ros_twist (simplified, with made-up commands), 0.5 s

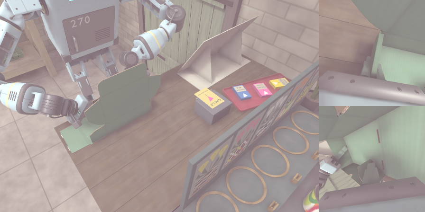R 440 -190 37, 0 70 -71, 1 -71 -70, 0. L 490 20 20, 46 0 -89, 0 -100 0, 9. Base. Camera 1097 -353 736, -54 42 -73, 61 79 0

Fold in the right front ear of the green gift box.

right_twist: {linear: {x: -0.037, y: 0.031, z: -0.001}, angular: {x: 0.00, y: 0.00, z: 0.00}}
right_gripper: {position: 0.000}
left_twist: {linear: {x: 0.000, y: 0.000, z: 0.000}, angular: {x: 0.00, y: 0.00, z: 0.00}}
left_gripper: {position: 0.000}
cmd_vel: {linear: {x: 0.000, y: 0.000}, angular: {z: 0.000}}
